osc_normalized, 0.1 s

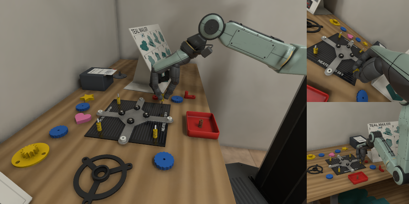R 481 -142 60, 3 2 -100, 94 -33 2, 1, tips 19 45 148, 31 65 150, 8 65 149, -13 52 67. Camera 611 375 317, -16 -86 -48, -99 17 2

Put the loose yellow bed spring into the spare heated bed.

[0.000, 0.000, -0.042, 0.000, 0.000, 0.000, 0.99, 0.000, 0.000, 0.000, 0.000, 0.000, 0.000, 0.000, 0.000, 0.000, 0.000, 0.000, 0.000]
